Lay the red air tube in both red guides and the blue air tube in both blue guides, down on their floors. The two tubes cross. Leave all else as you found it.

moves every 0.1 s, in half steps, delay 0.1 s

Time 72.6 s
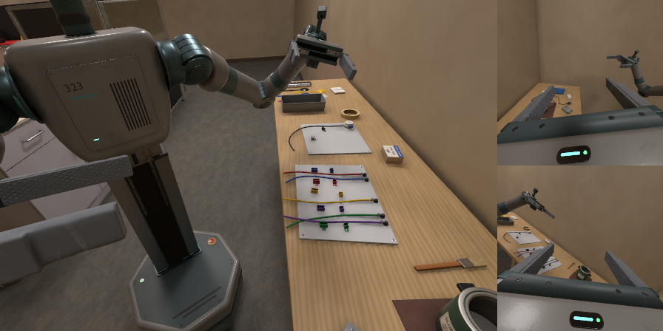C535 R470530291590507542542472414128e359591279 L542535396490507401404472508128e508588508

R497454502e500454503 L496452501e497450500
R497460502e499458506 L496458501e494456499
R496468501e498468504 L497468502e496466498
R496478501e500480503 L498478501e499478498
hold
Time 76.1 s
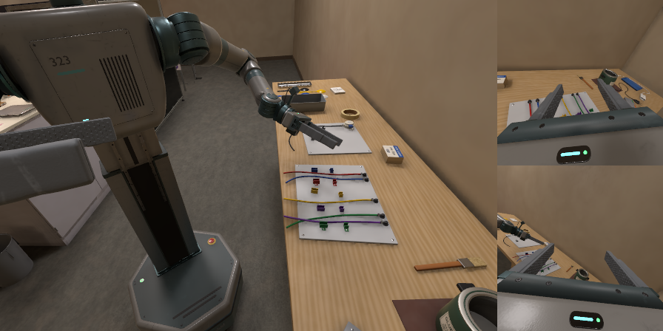C535 R470520292590507542542472414128e359582280 L562603410577532444456462418086e487564527

L483590562537474510500e500530486
L483588559535474512500e512528482
L482586557535472512500e517536476
L481584556535474512500
L480580554535474512500
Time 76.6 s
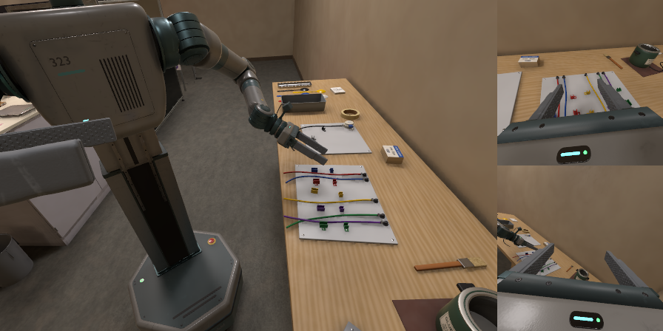C535 R470520291590507542542472414128e359582280 L558623423582550472477484404086e488571523

L482570547531478510500
L484554536526482509500
L491532521516490506500
hold
hold
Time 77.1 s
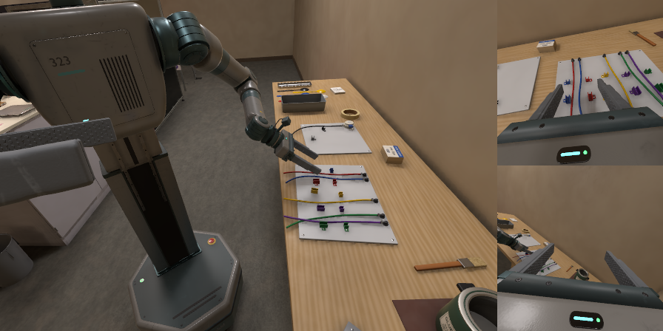C535 R470520291590507542542472414128e359582280 L556634430581557491488500401086e489579519

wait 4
L497496502
hold
L497496502
hold
hold
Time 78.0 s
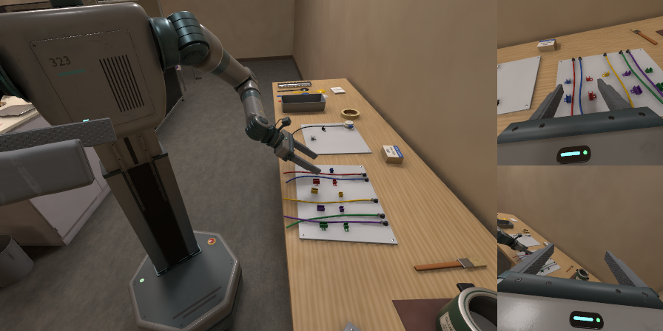C535 R470520291590507542542472414128e359582280 L556634430581558491488500401086e489578519

L520512515500504503460
L543526529502508506460
L556536537501510509460
L550536533501512509465
L532534521501512509500
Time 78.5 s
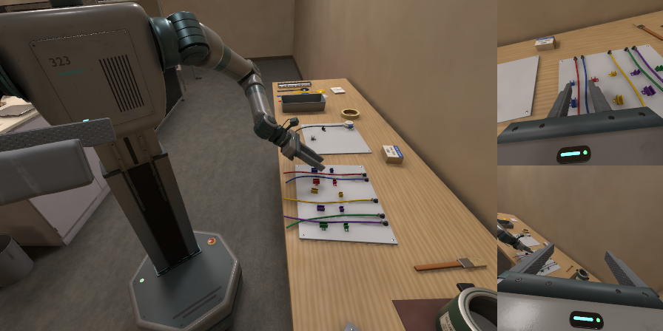C535 R470520291590507542542472414128e359582280 L564640435578561487483500401016e494569522

L514532510501512509500
L502528503501510509500
L498528501
L497524500501504504500
L497522500
